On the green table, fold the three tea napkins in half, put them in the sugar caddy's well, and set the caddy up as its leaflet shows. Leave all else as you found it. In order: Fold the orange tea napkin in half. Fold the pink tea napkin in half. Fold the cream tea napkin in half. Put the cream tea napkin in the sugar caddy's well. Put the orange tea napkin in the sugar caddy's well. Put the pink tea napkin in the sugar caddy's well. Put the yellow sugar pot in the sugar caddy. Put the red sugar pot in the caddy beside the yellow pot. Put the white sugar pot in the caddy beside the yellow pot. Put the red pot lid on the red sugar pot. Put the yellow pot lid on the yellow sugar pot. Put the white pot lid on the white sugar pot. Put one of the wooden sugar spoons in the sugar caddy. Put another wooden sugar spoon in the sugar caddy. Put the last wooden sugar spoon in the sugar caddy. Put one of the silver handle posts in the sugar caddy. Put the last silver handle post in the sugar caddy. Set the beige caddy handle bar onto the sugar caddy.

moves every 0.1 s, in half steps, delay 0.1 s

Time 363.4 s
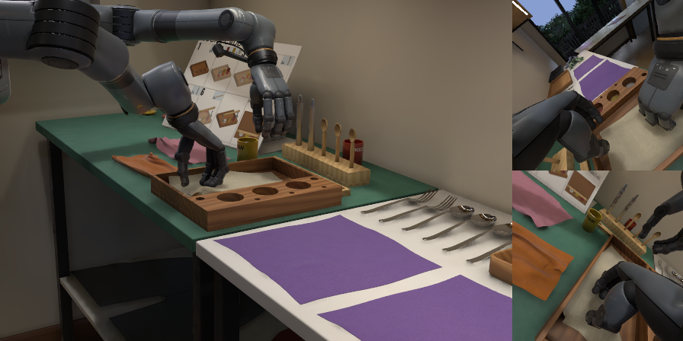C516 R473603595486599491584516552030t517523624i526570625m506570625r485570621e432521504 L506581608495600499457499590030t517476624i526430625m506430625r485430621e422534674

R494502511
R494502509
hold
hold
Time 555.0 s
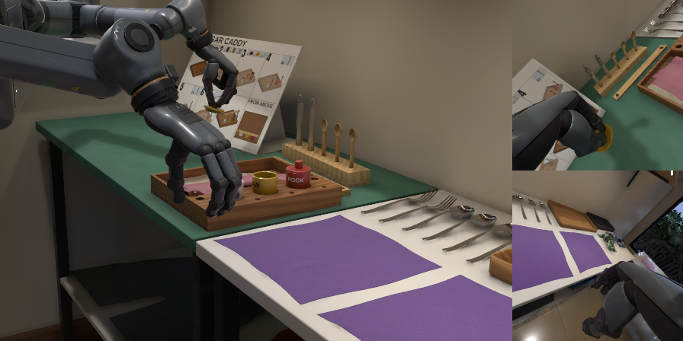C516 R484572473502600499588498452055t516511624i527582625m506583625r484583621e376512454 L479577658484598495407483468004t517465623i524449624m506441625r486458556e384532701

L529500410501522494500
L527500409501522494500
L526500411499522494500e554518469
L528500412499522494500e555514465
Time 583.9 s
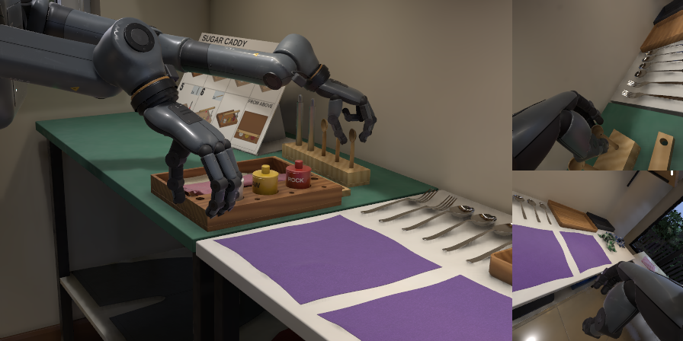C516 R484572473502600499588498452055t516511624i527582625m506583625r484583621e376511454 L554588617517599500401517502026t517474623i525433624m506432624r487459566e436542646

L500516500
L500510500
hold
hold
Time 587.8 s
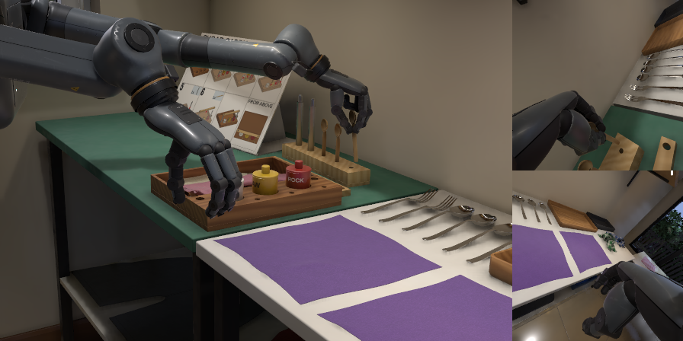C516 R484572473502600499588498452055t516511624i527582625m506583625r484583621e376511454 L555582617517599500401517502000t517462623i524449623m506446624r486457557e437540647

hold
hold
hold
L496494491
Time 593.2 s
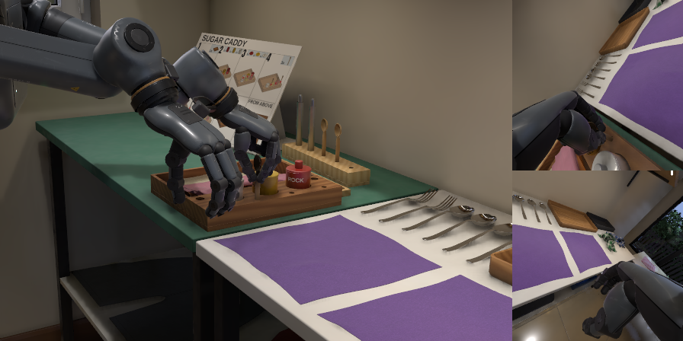C516 R484572473502600499588498452055t516511624i527582625m506583625r484583621e376512454 L502591557503599510401504490000t516462623i524448624m506446624r486457556e436549632

L500500500t499490497m500508496
Lt499489496
hold
Li500502499
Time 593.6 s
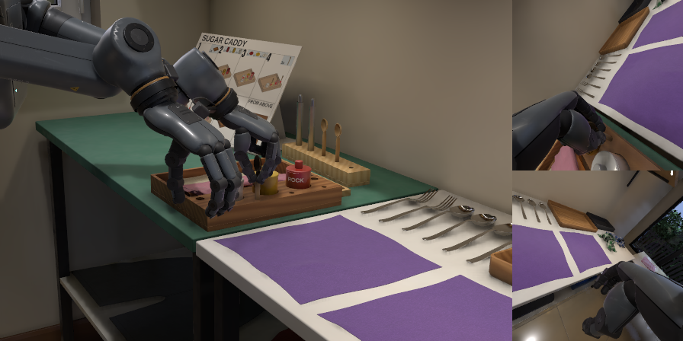C516 R484572473502600499588498452055t516511624i527582625m506583625r484583621e376512454 L502591557503599510401504490000t516462623i524448624m506446624r486457556e436549632

hold
hold
Lt500493498i500501500m500506497
Lt500498499m500501499
Lt500501500i500499500m500499500
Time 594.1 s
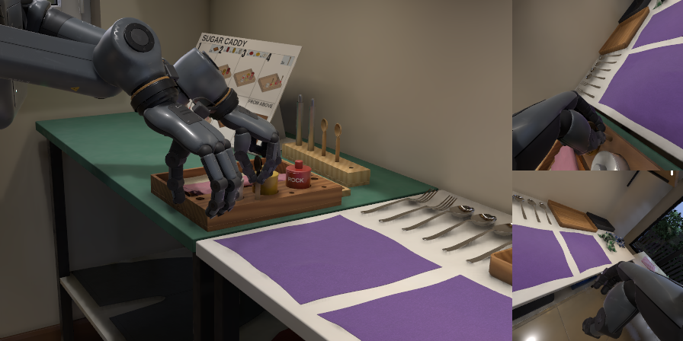C516 R484572473502600499588498452055t516511624i527582625m506583625r484583621e376512454 L502591557503599510401504490000t516462623i524448624m506446624r486457556e436549632

Lt500501500i500498500m500499500
Lt500502500i500497500m500498500
Lt500502500i500497500m500498500
hold
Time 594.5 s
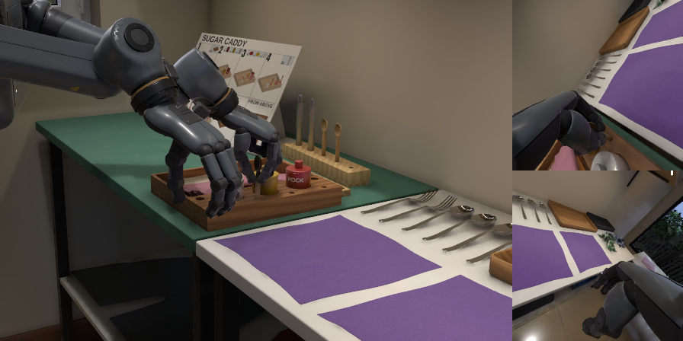C516 R484572473502600499588498452055t516511624i527582625m506583625r484583621e376512454 L502591557503599510401504490003t517464623i524446624m506444624r486457556e436549632

hold
L500498500t500504500i501494500m500495500r500501504
L500492500t500503500i501493500r500501505
L500484500t500503500m500496500r500501505
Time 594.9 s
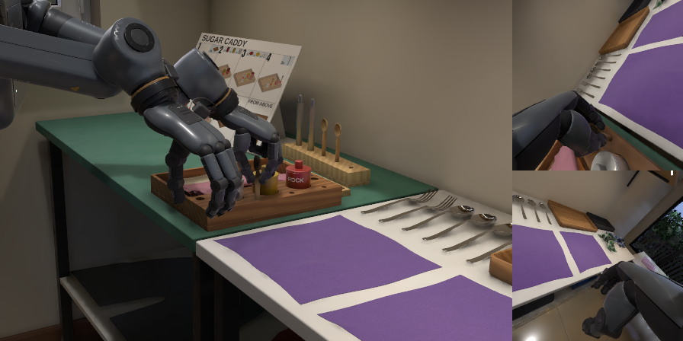C516 R484572473502600499588498452055t516511624i527582625m506583625r484583621e376512454 L502591557503599510401504490008t516466623i524444624m506441624r487458557e436549632

L498474502t500504501i501494501m500496500r500501506
L498462502t500504501i500495501m500496500r500501505
L500448500r500501504
L502438502t500503500i500498500m500498500
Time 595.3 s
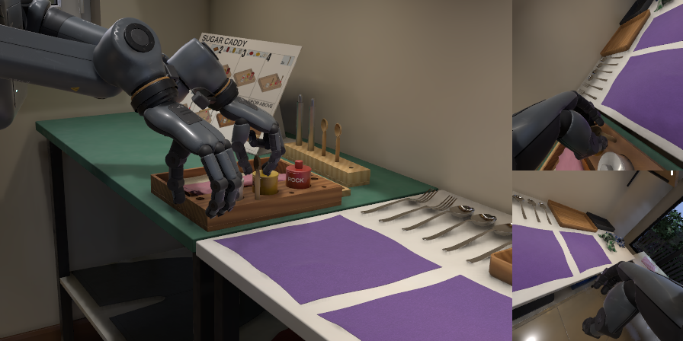C516 R484572473502600499588498452055t516511624i527582625m506583625r484583621e376512454 L502586557503599510401504490020t516471624i525435625m506435624r487459564e436548632

L504440509498500500500r500500501
L512450523i500499500
L527470544494500499500
L536488559492500499500e497496548
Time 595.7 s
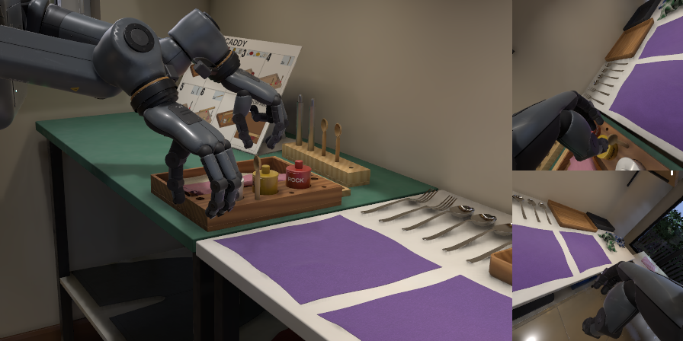C516 R484572473502600499588498452055t516511624i527582625m506583625r484583621e376512454 L504574559503600509401504490024t516474624i525433625m506433624r487460566e438544633

L539496566492500499500
L540496568492498499500
L541496566492498497500
L539498566492500497500
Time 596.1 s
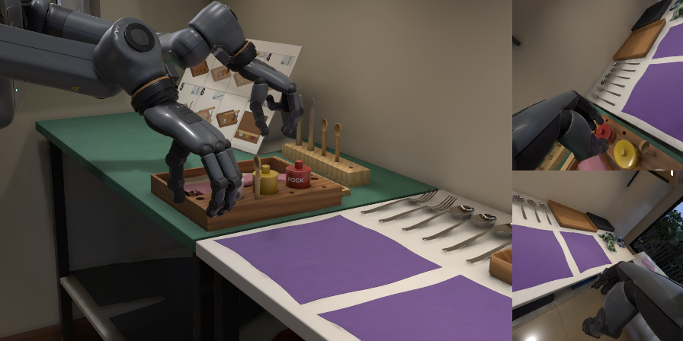C516 R484572473502600499588498452055t516511624i527582625m506583625r484583621e376511454 L512572572504600503401504489024t516474624i525433625m506433624r487460566e436544643

L539498566491500496500
L539498566490500498500
L539496566492500499500
L541496566494498497500e492492531
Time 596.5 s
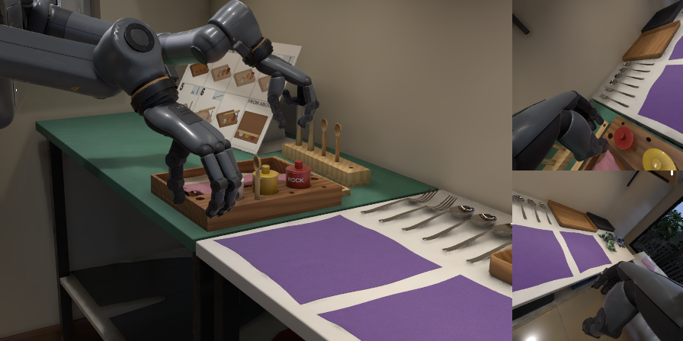C516 R484572473502600499588498452055t516511624i527582625m506583625r484583621e376511454 L521571586506600496401505489024t516474624i525433625m506433624r487460566e434545652

L541498564
L539498564502498498500
L539500564508498499500
L539500562510498500500
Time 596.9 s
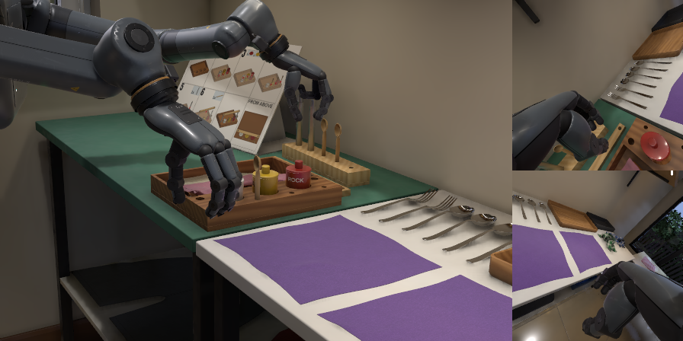C516 R484572473502600499588498452055t516511624i527582625m506583625r484583621e376512454 L529571601507600495401506488024t516474624i525433625m506433624r487460566e433543657

L541500563512496500500
L541500563512496500500
L540500560512498500500
L540502560510498500500
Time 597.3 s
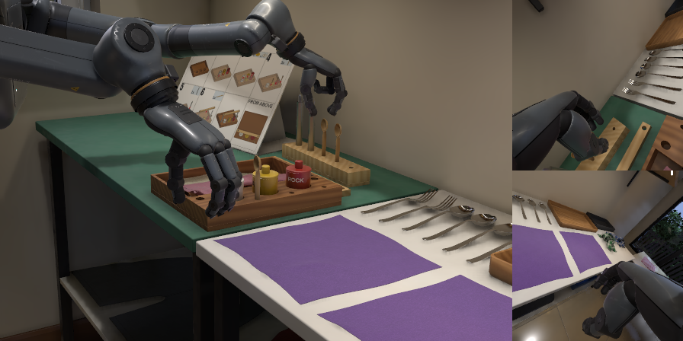C516 R484572473502600499588498452055t516511624i527582625m506583625r484583621e376512454 L538571615506600503401507486024t516474624i525433625m506433624r487460566e434540657

L537512556508498499500
L532516549506498499500
L522518533
L513514519
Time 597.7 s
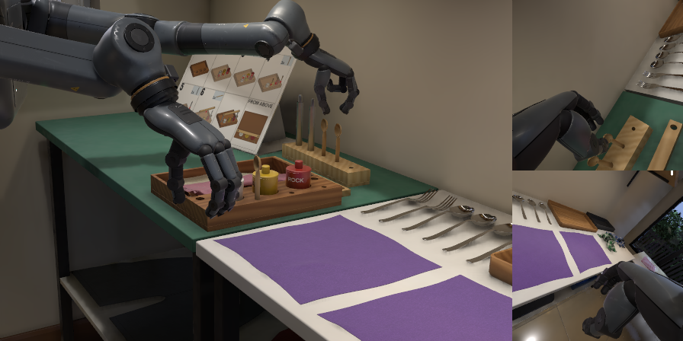C516 R484572473502600499588498452055t516511624i527582625m506583625r484583621e376512454 L546573627506599510401507485024t516474624i525433625m506433624r487460566e436537653

L505506507
hold
hold
L500500500
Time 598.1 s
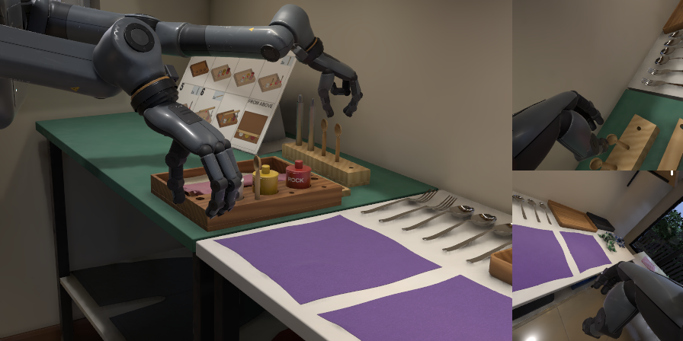C516 R484572473502600499588498452055t516511624i527582625m506583625r484583621e376512454 L548575629506599510401508485024t516474624i525433625m506433624r487460566e436537652

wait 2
L500504500
L500508500
L500516500
L500522498
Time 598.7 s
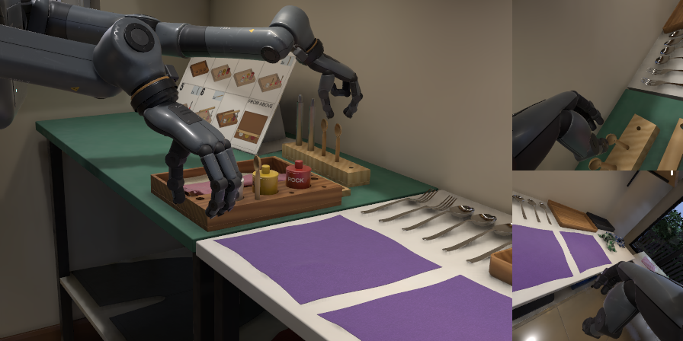C516 R484572473502600499588498452055t516511624i527582625m506583625r484583621e376512454 L548576629506599510401508485024t516474624i525433625m506433624r487460566e436538652

L500528498
L502528500
L502528500
L500528500
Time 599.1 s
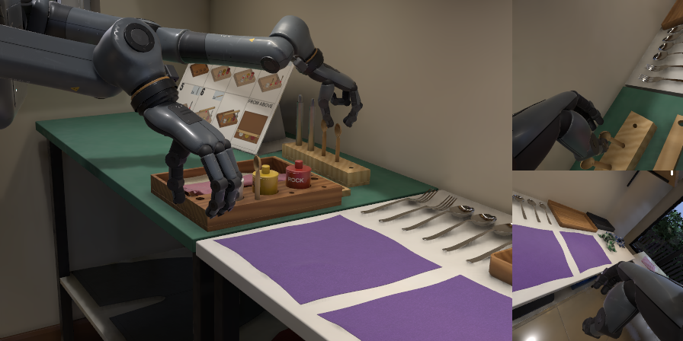C516 R484572473502600499588498452055t516511624i527582625m506583625r484583621e376512454 L548582629506599510401508485024t516474624i525433625m506433624r487460566e436540651

L498530500e498508502
L500530502
L500526502
L500524500
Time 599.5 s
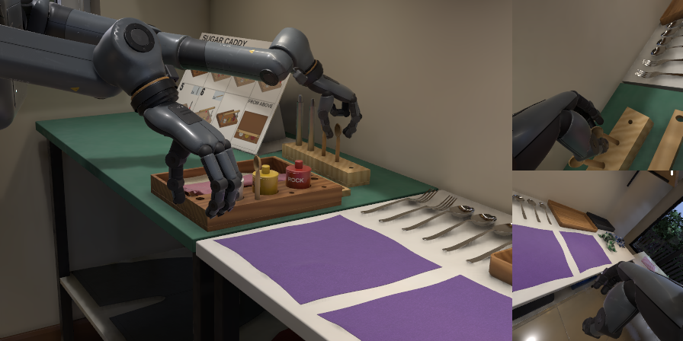C516 R484572473502600499588498452055t516511624i527582625m506583625r484583621e376512454 L548588629506599510401508485024t516474624i525433625m506433624r487460566e435542651

L500518500
L500512500
hold
hold
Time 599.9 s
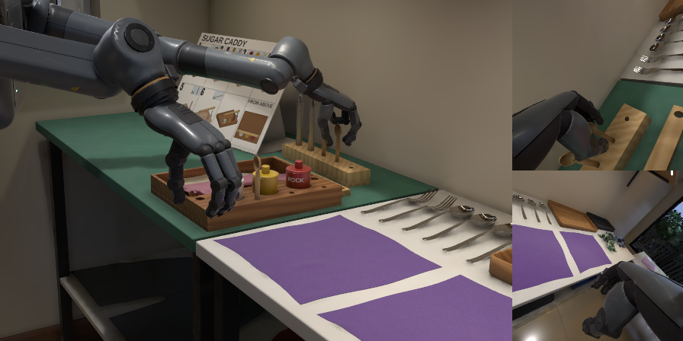C516 R484572473502600499588498452055t516511624i527582625m506583625r484583621e376512454 L548592629506599510401508485024t516474624i525433625m506433624r487460566e435544650

hold
Lt501494500i500505500m500504500
hold
Li500505500m500504500
Lt500495500i499505500m500505500
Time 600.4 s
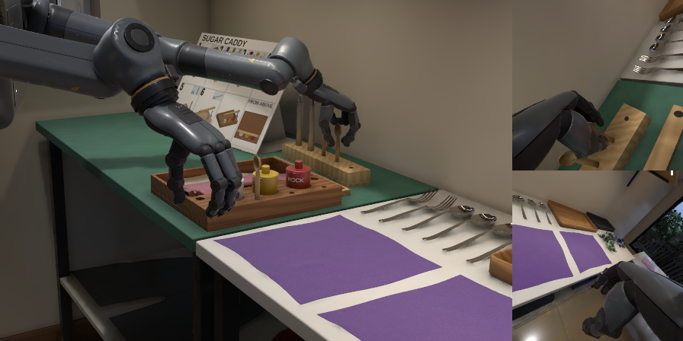C516 R484572473502600499588498452055t516511624i527582625m506583625r484583621e376512454 L548592629506599510401508485016t517469624i525437625m506437624r487460566e435544650

Lt500496500i500505500
Lt500496500i499506500m500505500
Lt500495500i499506500m500505500
Lt500495500i499506500m500505500
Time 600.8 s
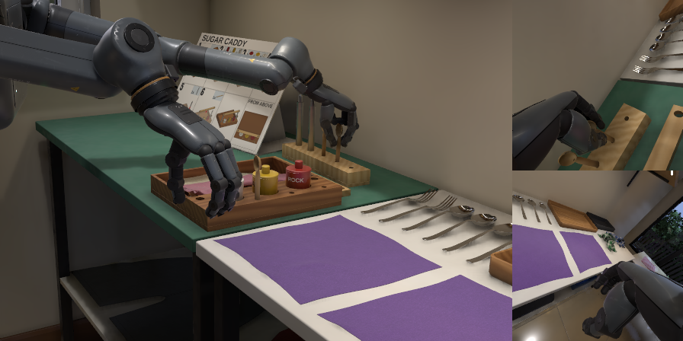C516 R484572473502600499588498452055t516511624i527582625m506583625r484583621e376512454 L548592629506599510401508485005t517464624i524443625m506442624r487460566e435544650

Lt500497500m500505500
Lt500496498i500503499m500501499
Lt501489496i500504498m500503498r500500498
Lt502483493i500506496m500505496r500500497
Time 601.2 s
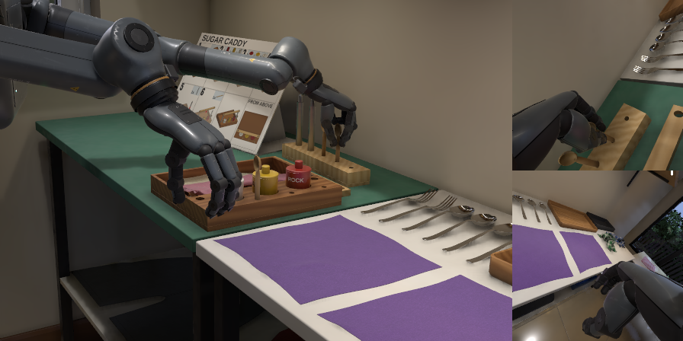C516 R484572473502600499588498452055t516511624i527582625m506583625r484583621e376512454 L548592629506599510401508485002t517463624i524447625m506445625r487460566e435544650

Li499507497m500506497
Lm500507497r500500497
Lt502486495r500500497
Lm500508496
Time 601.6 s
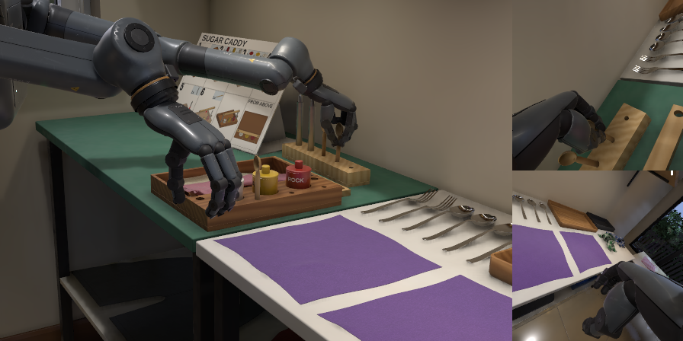C516 R484572473502600499588498452055t516511624i527582625m506583625r484583621e376512454 L548592629506599510401508485000t517461623i524448624m506445624r487460563e435544650

Lr500500497
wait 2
L500496500r500499498
L500490500
L500484500
